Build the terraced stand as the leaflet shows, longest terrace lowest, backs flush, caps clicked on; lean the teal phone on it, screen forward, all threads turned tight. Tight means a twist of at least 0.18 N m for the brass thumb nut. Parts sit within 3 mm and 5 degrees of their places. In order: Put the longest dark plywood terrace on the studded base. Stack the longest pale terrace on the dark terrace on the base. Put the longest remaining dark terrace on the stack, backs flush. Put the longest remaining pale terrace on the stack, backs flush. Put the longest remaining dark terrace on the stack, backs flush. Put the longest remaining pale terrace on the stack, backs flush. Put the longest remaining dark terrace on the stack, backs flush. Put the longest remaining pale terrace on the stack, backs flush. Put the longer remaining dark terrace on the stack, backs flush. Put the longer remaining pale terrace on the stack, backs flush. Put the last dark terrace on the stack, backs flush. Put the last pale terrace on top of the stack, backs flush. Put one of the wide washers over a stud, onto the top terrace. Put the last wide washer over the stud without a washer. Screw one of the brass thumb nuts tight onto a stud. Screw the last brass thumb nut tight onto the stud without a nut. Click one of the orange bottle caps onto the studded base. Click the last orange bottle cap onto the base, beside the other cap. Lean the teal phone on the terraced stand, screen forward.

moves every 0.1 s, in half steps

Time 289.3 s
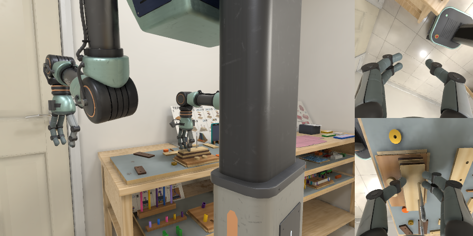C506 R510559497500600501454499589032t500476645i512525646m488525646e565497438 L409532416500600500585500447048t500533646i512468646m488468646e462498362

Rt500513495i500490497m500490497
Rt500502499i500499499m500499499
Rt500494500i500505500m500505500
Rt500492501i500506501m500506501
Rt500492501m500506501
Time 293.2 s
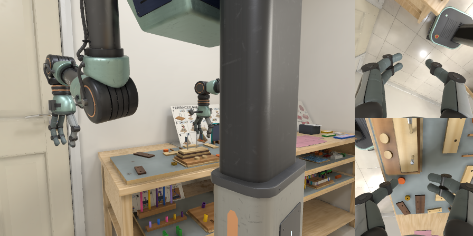C506 R535547513500600501455499589056t500460639i512534634m488534634e592480457 L409532416500600500585500447048t500533646i512468646m488468646e462498362

R571526542t500504494
R571526542t500503496
R569524543t500502501i500498499m500497499
R569526543t500499502i500501500m500500499
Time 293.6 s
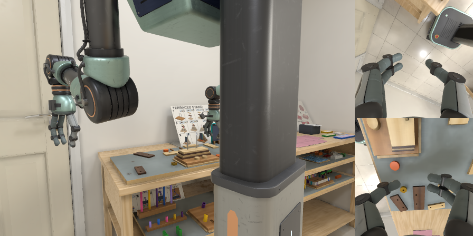C506 R550553523499600501455499589051t500465633i512533633m488533633e597473461 L409532416500600500585500447048t500533646i512468646m488468646e462498362

R569524543t500500499i500499500m500499500
R568526541t500500497i500501500m500501500
R568526541i500501500
R568528541499500498500t500500499
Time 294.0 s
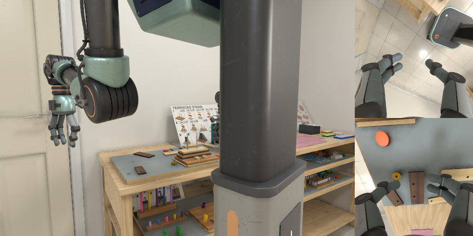C506 R565559532499600501455499589051t500465632i512533632m488533633e596471464 L409532416500600500585500447048t500533646i512468646m488468646e462498362

R567528540
R556532533
R544530526
R525528513
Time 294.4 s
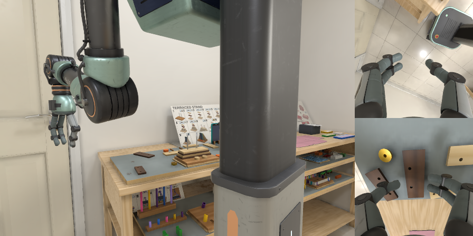C506 R577566540500600500455500589051t500465632i512534632m488533633e589473469 L409532416500600500585500447048t500533646i512468646m488468646e462498362

R511524504
R502514499
hold
hold
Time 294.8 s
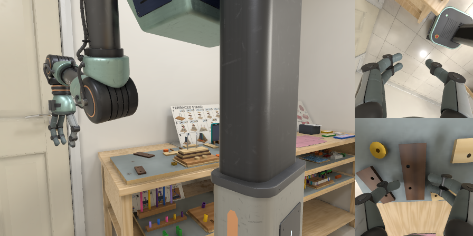C506 R578570541500600500455500589051t500465632i512534632m488533633e585475470 L409532416500600500585500447048t500533646i512468646m488468646e462498362

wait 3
R500496497
hold
hold
R499506496
R497516497
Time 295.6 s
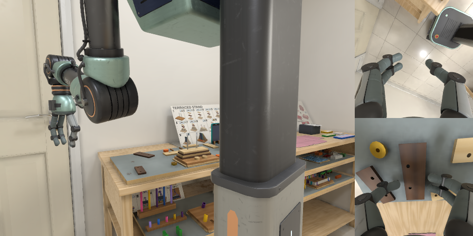C506 R578570541500600500455500589052t500465632i512534632m488533633e585475470 L409532416500600500585500447048t500533646i512468646m488468646e462498362

R497518497
R497514497
R497510497
R500506497
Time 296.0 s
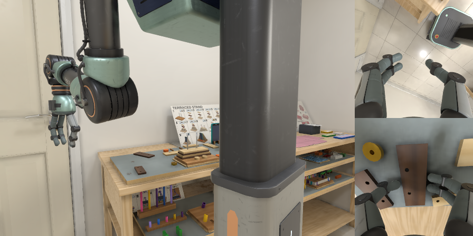C506 R577574541500600500455500589052t500465632i512534632m488533633e581476471 L409532416500600500585500447048t500533646i512468646m488468646e462498362

hold
R500498497
Rt500505498i500495498m500496498
Rm500495498
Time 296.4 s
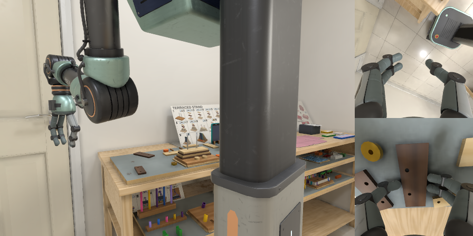C506 R578575541500600500455500589047t500467631i512532631m488532632e581476472 L409532416500600500585500447048t500533646i512468646m488468646e462498362

hold
Rt500499500i500501499m500501499
Rt500505498i500496498m500497498
Rt500511496i500491497m500491497
Rt500515494i500488496m500488496
Rt500513496i500490497m500490497
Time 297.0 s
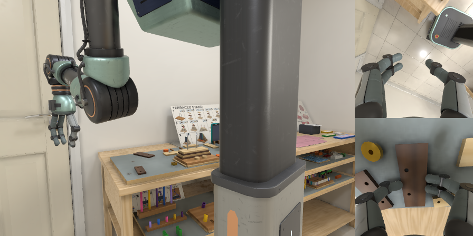C506 R578574541500600500455500589042t500470630i512528629m488528630e581476471 L409532416500600500585500447048t500533646i512468646m488468646e462498362

Rt500513495i500489498m500490498
Rt500514494m500489497
Ri500489497
Rt500515493
hold
R500498497t500516493i500488496m500488496
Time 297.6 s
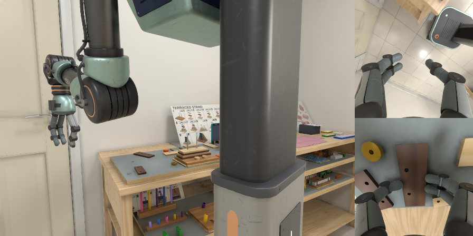C506 R578574541500600500455500589041t500470630i512528630m488528630e581476471 L409532415500600500585500447048t500533646i512468646m488468646e462498362

R499486496500492500500
R496468493500478500500
R487456479500456500500
R475452466500438500500
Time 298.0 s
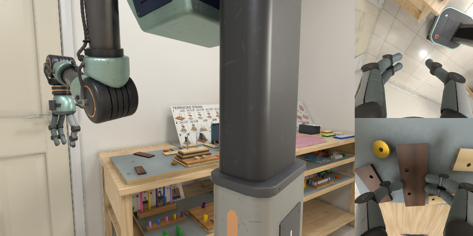C506 R576569539500600500440500580041t500470630i512529630m488528630e588475468 L409532416500600499585500447048t500533646i512468646m488468646e462498362

R468454454500432500500
R464458452500430500500
R462462451498428501500
R461466452498428501500
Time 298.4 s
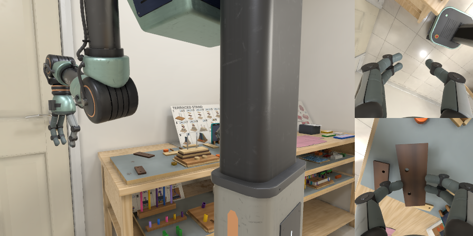C506 R569561530500600501408500540041t500470630i512529630m488529630e599470463 L409532415500600500585500447048t500533646i512468646m488468646e462498362

R462466451498430501500
R461466449498428501500
R462466451498428501500
R462466451500430500500
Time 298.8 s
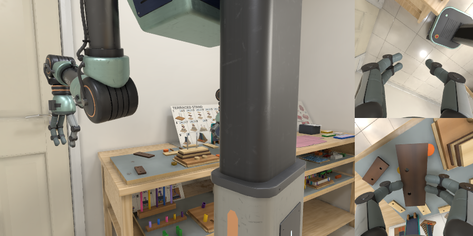C506 R561554520499600500401499488041t500470630i512529630m488529630e606464461 L409532416500600499585500447048t500533646i512468646m488468646e462498362

R461466449500430500500
R461466449498430501500
R462468451498428501500
R461466449500428500500
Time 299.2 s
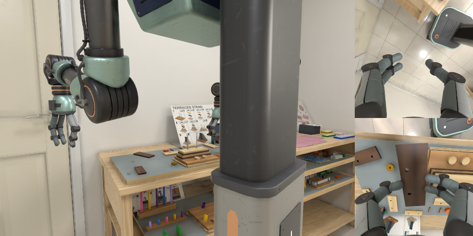C506 R552547510499600500420499439041t500470630i512529630m488529630e609460461 L409532416500600499585500447048t500533646i512468646m488468646e462498362

R462466448500428500500
R461466449498428501500
R462468451497428500500
R461468449500428500500
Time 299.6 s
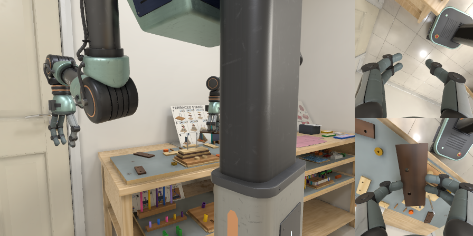C506 R544541499500600499462499407041t500470630i512529630m488529630e610460460 L409532416500600500585500447048t500533646i512468646m488468646e462498362

R461466449500430500500
R464466449498428501500
R464468452498430501500
R466470455500432500500
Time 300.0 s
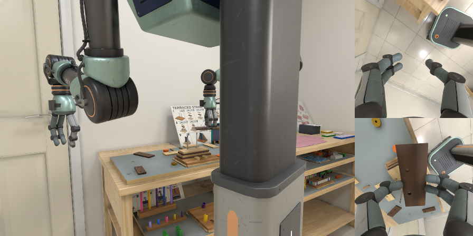C506 R536534489500600499514499401041t500470630i512529630m488529630e608466457 L409532416500600500585500447048t500533646i512468646m488468646e462498362

R478482472500458500500
R492492488
hold
hold
